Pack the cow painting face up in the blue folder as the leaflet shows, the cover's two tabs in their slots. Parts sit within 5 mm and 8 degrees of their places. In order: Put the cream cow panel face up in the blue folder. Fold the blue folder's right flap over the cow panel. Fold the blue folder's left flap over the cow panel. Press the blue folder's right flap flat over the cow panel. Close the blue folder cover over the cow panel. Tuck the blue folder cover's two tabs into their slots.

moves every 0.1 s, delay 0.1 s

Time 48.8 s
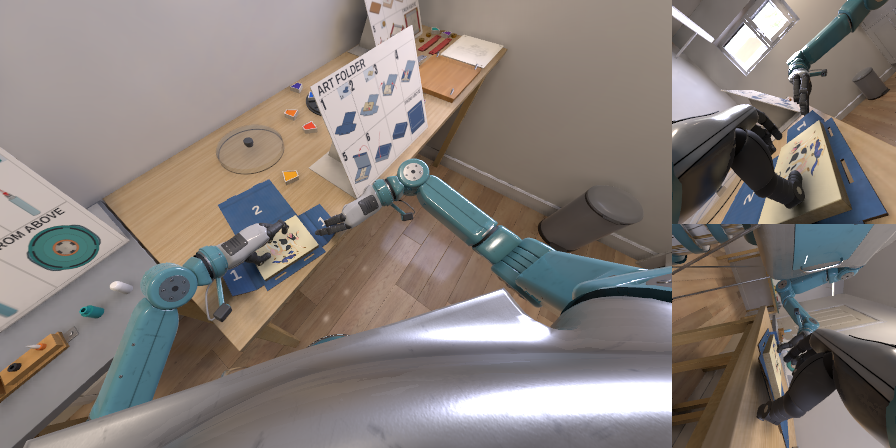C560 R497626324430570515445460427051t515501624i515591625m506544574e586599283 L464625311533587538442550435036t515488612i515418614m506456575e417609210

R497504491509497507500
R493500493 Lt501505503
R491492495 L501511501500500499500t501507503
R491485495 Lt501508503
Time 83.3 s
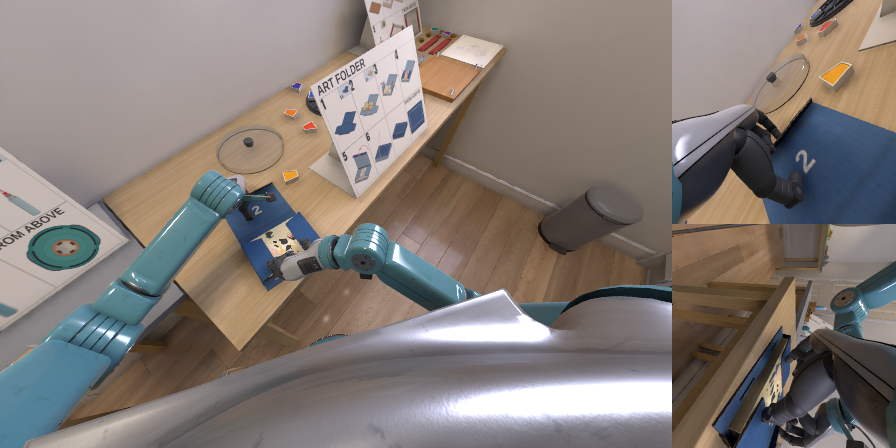C560 R471627304454565560419498441052t509501624i512592625m506544573e573611261 L439631343498600505538505408038t515489613i514415614m506456575e411595256

L497491499494504497500i503516498
L490487502494511493500
L485488503495514492500i502513497
L483492504496512493500i500503499
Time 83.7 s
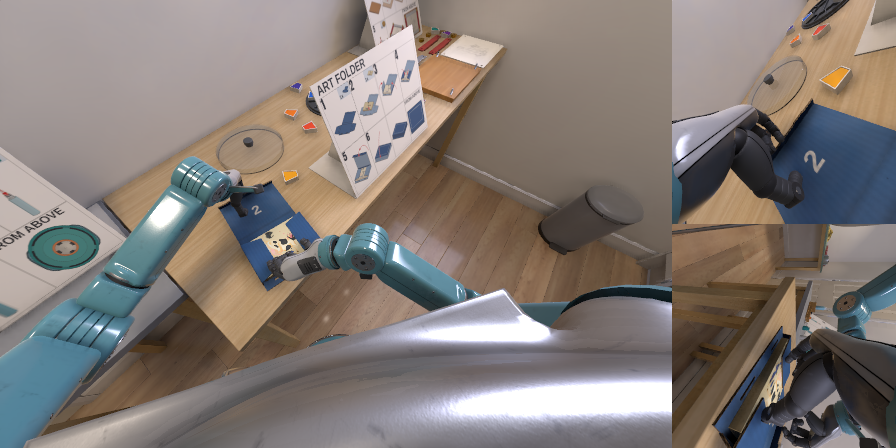C560 R471627305454565560419498441052t509501624i512593625m506544573e573611261 L436627344504600498529497404032t515489613i517428613m506456575e408592257

L484495505497510494500i498491501
L484498504497509494500i498488502
L484500503497509494500i498490501
L485501501498509494500
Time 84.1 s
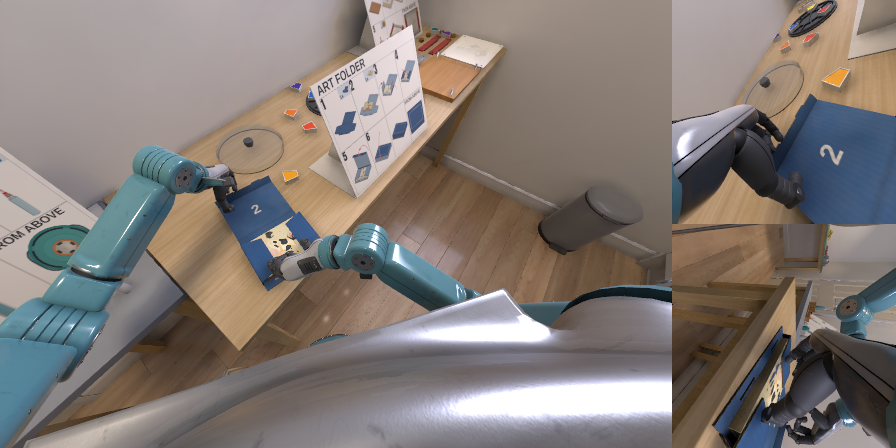C560 R471627305454565560419498441052t509501624i512593625m506544573e573611261 L430625345512599492514490401036t515489613i516420614m506456575e403588257

L486503499498508495500
L486504499498508495500
L487505499498509495500
L489506498498509495500
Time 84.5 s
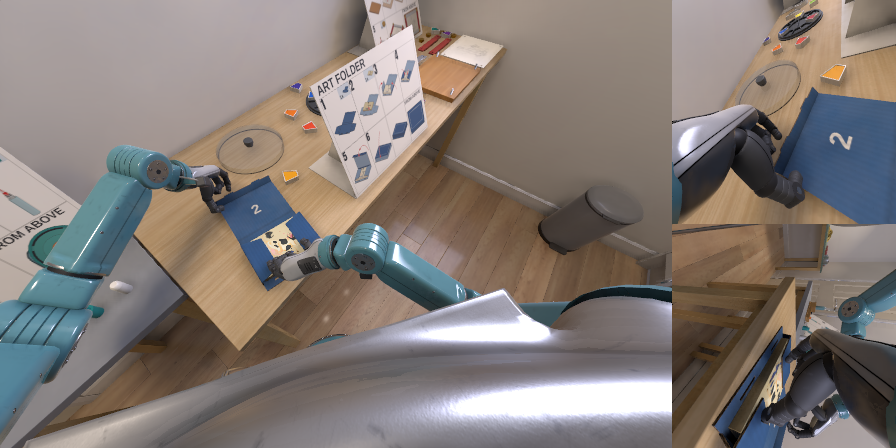C560 R471627305454565560419498441052t509501624i512593625m506544573e573611261 L425625344518598488501487401037t515489613i515417614m506456575e399586257

L490506497497509495500
L489506497497509495500
L489508496497511495500
L490511494496514493500
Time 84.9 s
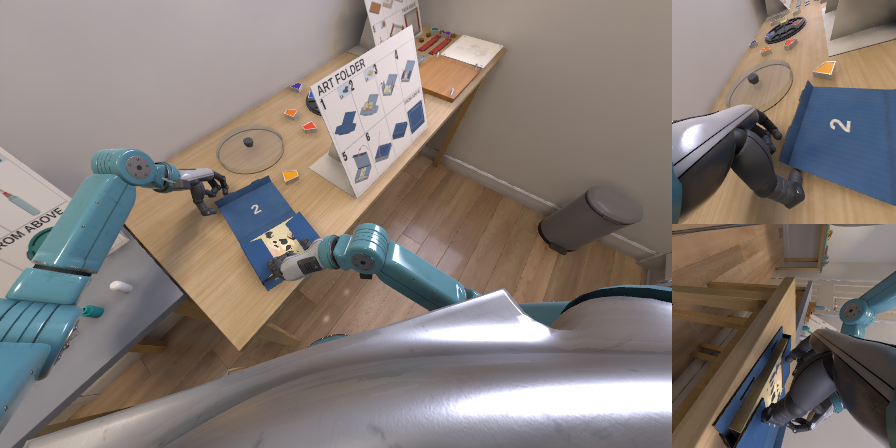C560 R471627305454565560419498441052t509501624i512593625m506544573e573611261 L420628342523596481487484402037t515489613i515417614m506456575e397584257

L493510492496515492500
L497507492496514492500
L502504491497511494500
L506501490
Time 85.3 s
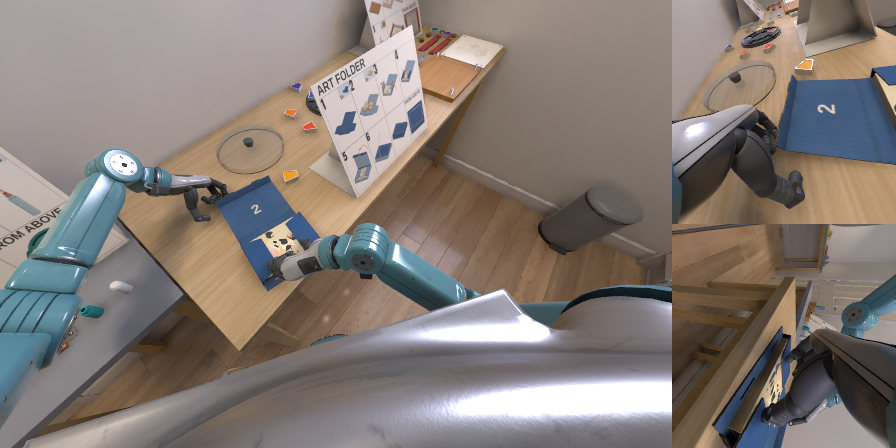C560 R471627305454565560419498441052t509501624i512593625m506544573e573611261 L419631339528591471465481408037t515489613i515417614m506456575e398582260

L508497488
L509493487
L511485486
L514475484i501502500
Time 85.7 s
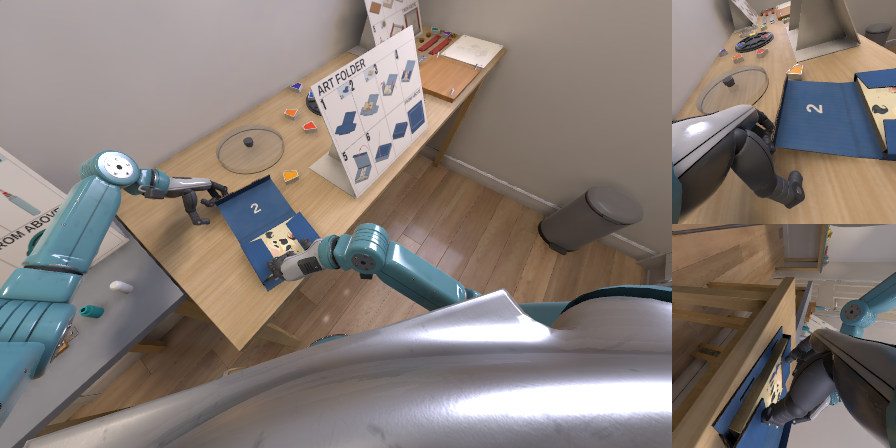C560 R471627304454565560419498441053t509501624i512592625m506544573e573611261 L421628334528591470463482409038t515489613i514415614m506456574e396583257

L515472482498505500500i502503500
L514478483498513500500i502504500
L513485484498519500500i502505501
L514488483498521500500m500500502
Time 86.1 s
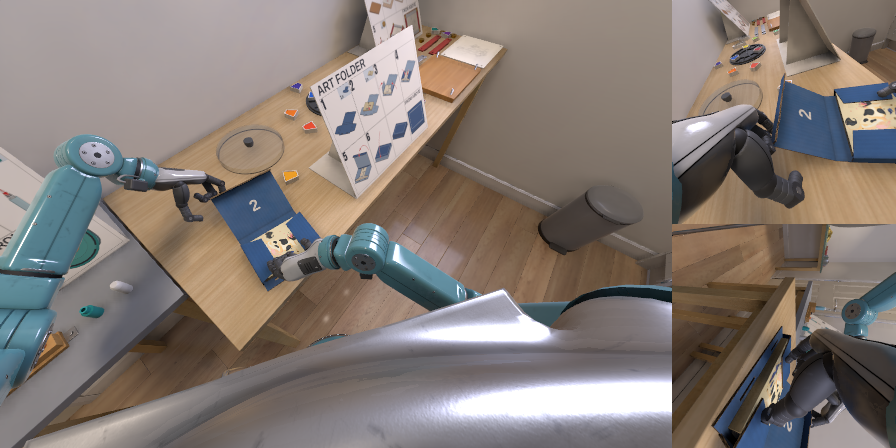C560 R471627304454565560419498441053t509501624i512593625m506544573e573611261 L424616329525591468455482413038t515489613i514415614m506457573e393581254

L515492482498522500500i502505501
L514496483498522499500i502504500m500500503
L510498488498520498500i501501500m500500502
L508502491497519496500i500499500
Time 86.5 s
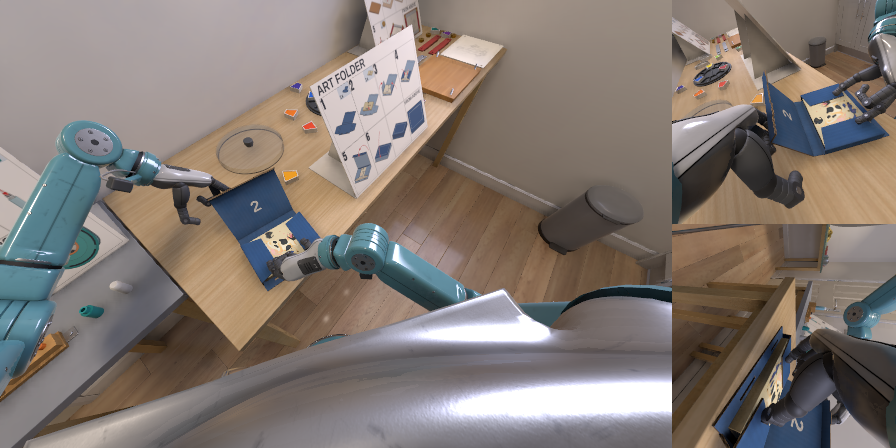C560 R471627304454565560419498441053t509501624i512593625m506544573e573611261 L429612322516591461431481430036t515489613i516419615m506457575e393579257

L510507496498519496500i500499500m500500499
L514511502499518495500i500499500
L521517511500514495500i500498500
L531522519500508494500
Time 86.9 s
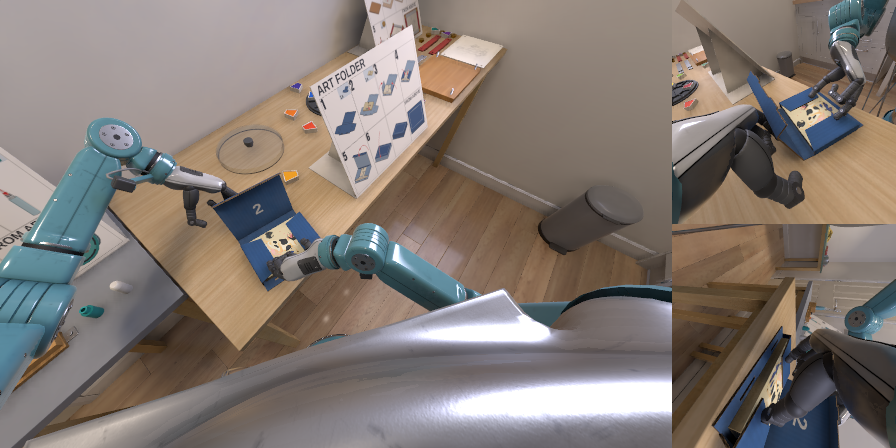C560 R471627304454565560419498441053t509501624i512593625m506544573e573611261 L434615321511589455415485450036t515489613i515419614m506457574e398579263

L536526522500501493500
L536527520502493493500i500497500
L528526513504488494500
L517523506504488495500
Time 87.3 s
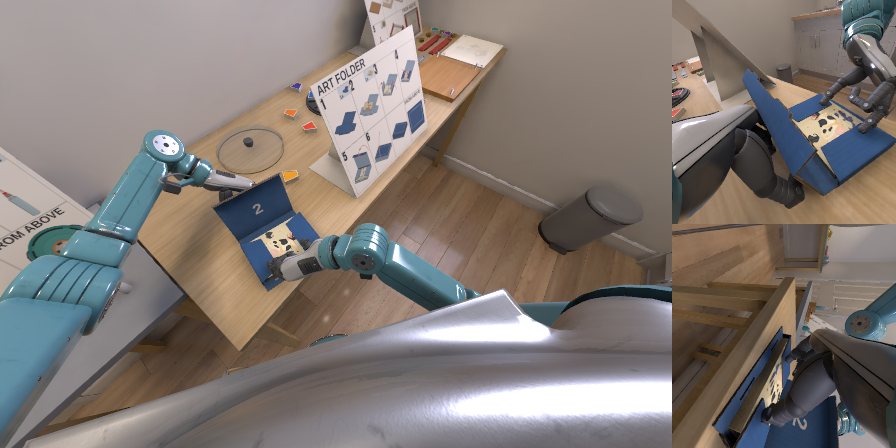C560 R471627304454565560419498441053t509501624i512593625m506544573e573611261 L448625329520588457415494448036t515489613i515418614m506457574e409580270

L508517502503491497500i501497500
L503509501
hold
Li500501500
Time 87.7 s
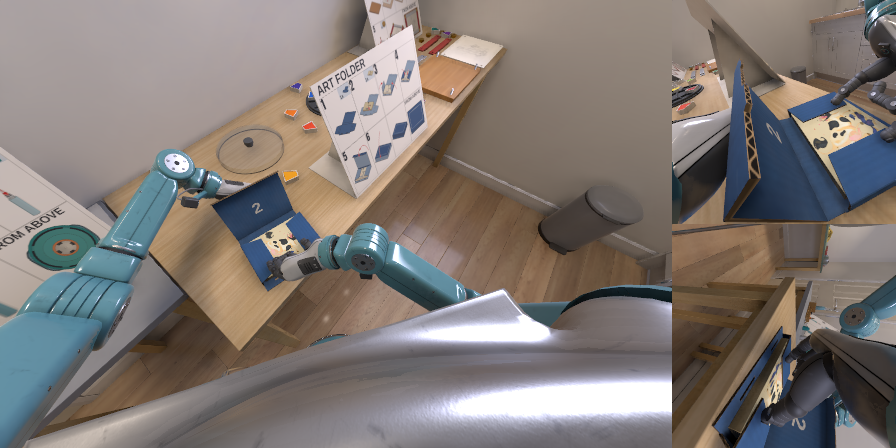C560 R471627304454565560419498441053t509501624i512593625m506544573e573611261 L451630330528588462420500440038t515489613i516416614m506457574e410586266

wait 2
L499505501
L499507501i500501500
L502505498t501501500
L504500494e494503493
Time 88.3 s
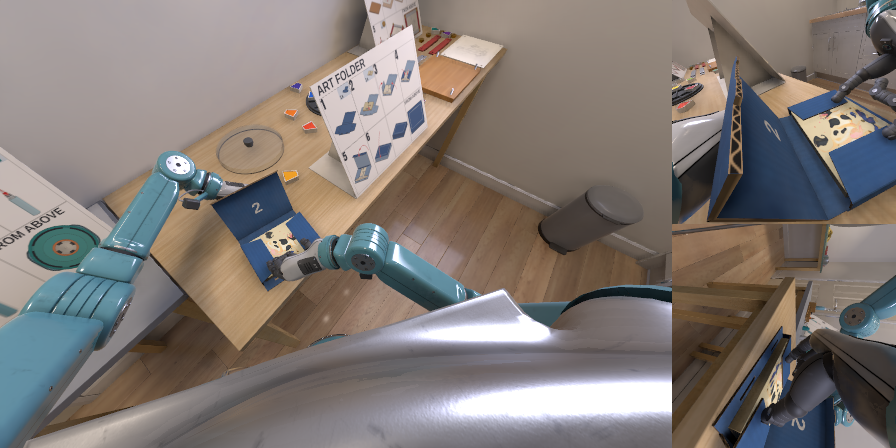C560 R471627304454565560419498441053t509501624i512593625m506544573e573611261 L451632330528588462420499440037t515489613i515417614m506457574e411586266

L505497493501500500500
L505497493502500501500t503501501
L506496493502500501500
L506496492502500501500t506501501
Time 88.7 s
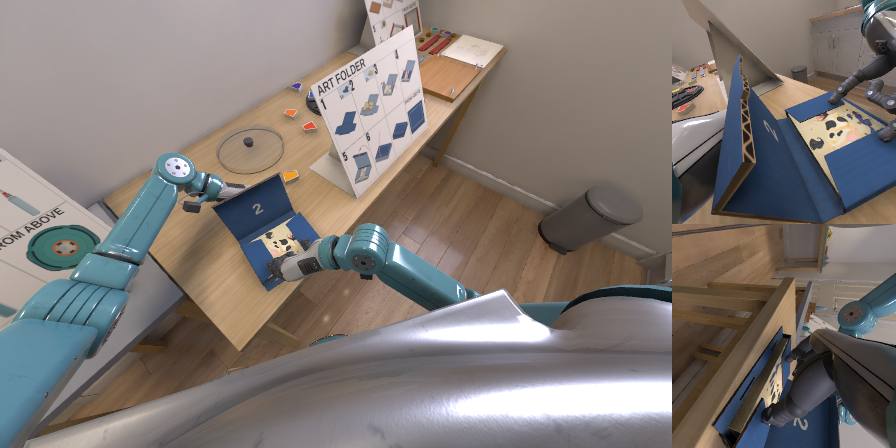C560 R472627304454566560420498441053t509500624i512593625m506544573e573611261 L452630328527590464420500439037t511489613i514417614m506457574e409587263

L506496493502500501500t507501501
L507497492503500502500t508501501
L508498491503500502500t509501501
L508499491503500502500t510501501
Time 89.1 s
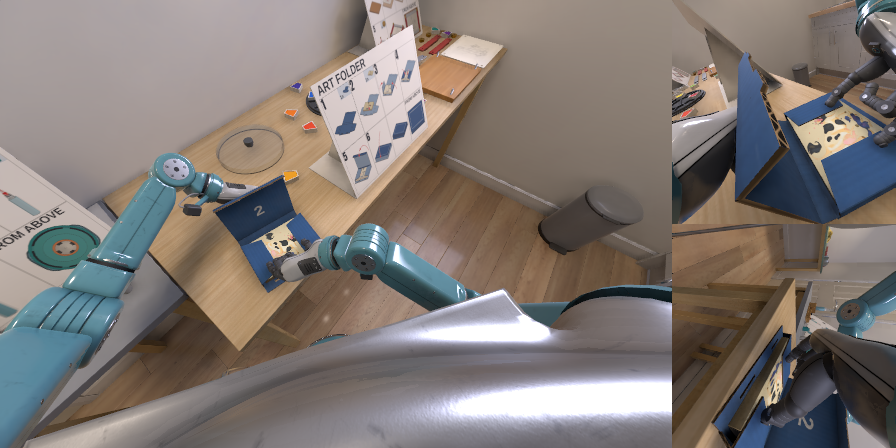C560 R472627304454566560420498441054t509500624i511594625m506544573e573611261 L454628327524592468420500439037t511489613i514417614m506457574e407588261

L507501491503500502500i502501501
L507502492503500502500t511501501
L507503492503500503500
L506503493503499503500t510500500
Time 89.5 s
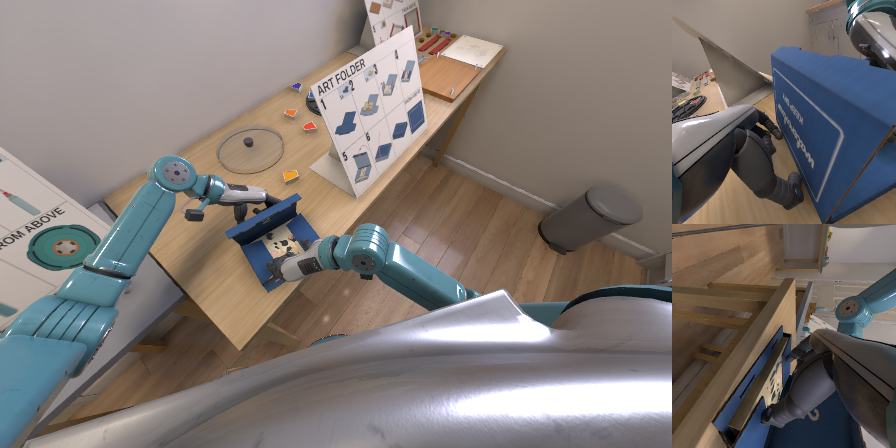C560 R472627304454566560420498441054t509500624i511594625m506544573e573611261 L455627325520594473420500440037t515490613i516418615m506457574e405589258

L504499495504494502500i499500499
L503494497504489502500
L504492496503484503500t505500500
L505492495503481503500i500499500
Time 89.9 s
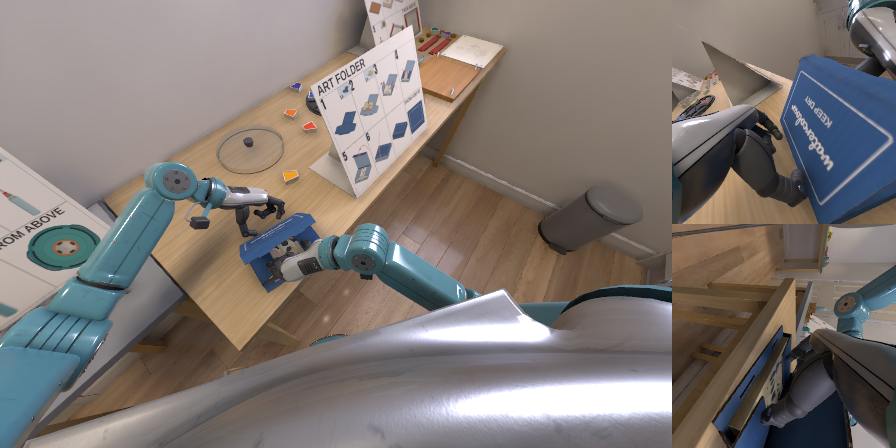C560 R471627304454566560420498441055t509500624i511594625m506544573e573611261 L456625324518596480426499433037t519489613i515418614m506457574e403591255

L506492494504480503500
L506493493504480503500t502501501
L505494493503480503500t501501501
L504495495502481503500t500501501
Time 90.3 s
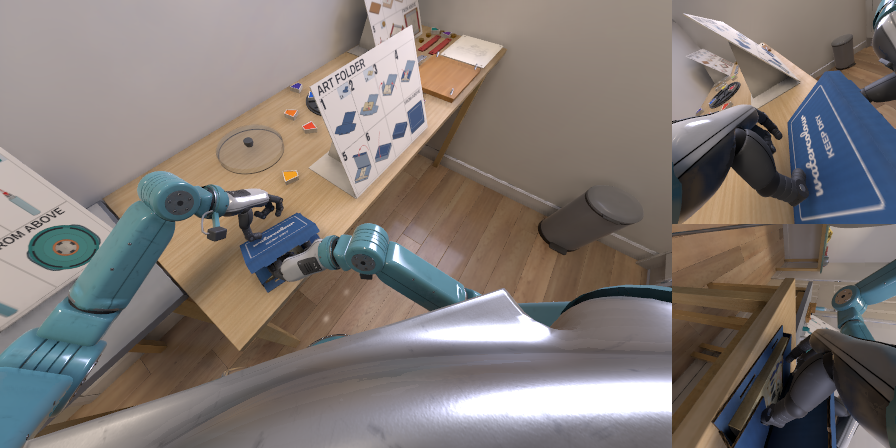C560 R471627304454566560420498441055t509500624i511594625m506544573e573611261 L458622322517598489447500415037t520489613i515417614m506457574e401593248

L503497497501487502500t499501500
Lt498501500
Lt498501500
Lt498501500
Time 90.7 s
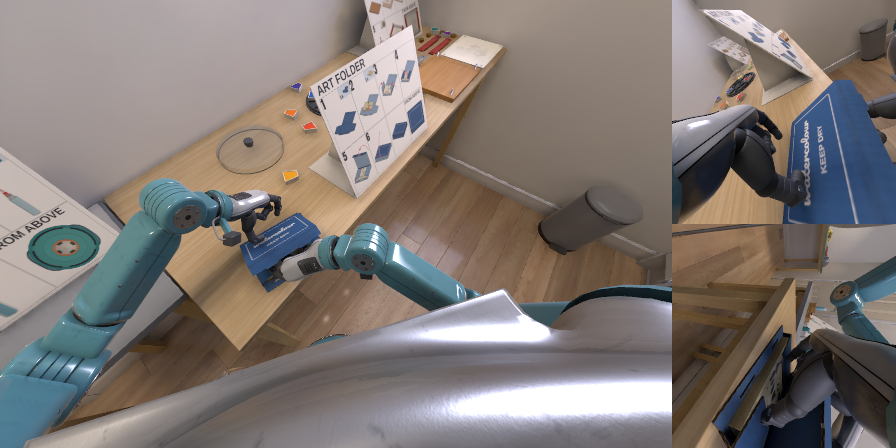C560 R471627304454566560420498441055t509500624i511595625m506544573e573611261 L460620320516598493459500409037t518489614i515417614m506457574e402596246

Lt498501500
R501507501i503499501 L499501500500498501500t498501500
R503501498500500497500t506499501i503500501 L499501499501495502500t498501500
R503496496t506498501i503501501m500500501 L499501498501491502500
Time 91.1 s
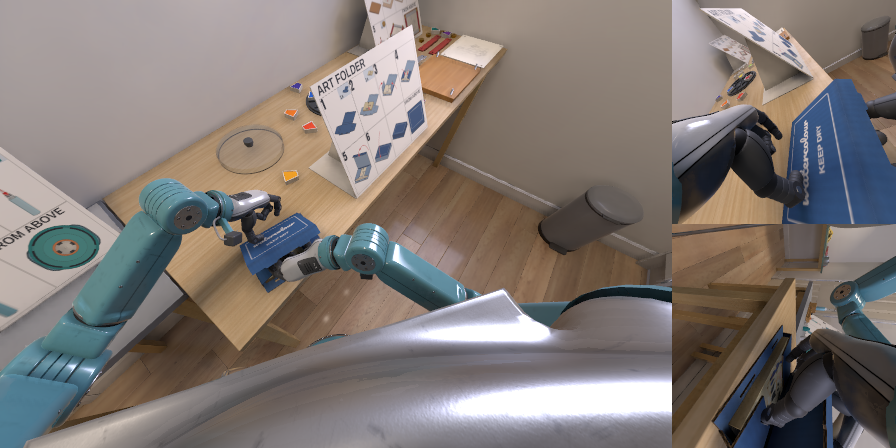C560 R472627304455566560420499441054t509500624i511595625m506544573e573611261 L459620320515599493461500408037t516489613i515417614m506457574e403596245

R502493494t505498500i503501500 L498501499501489502500
R503492492498500497500t503498500i502501500 L497502499501488503500
R507493488495500495500t502499500i502500500 L496502500502486504500
R511495485493500494500t501505501i501495501m500500499e499500495 L496503499501485504500
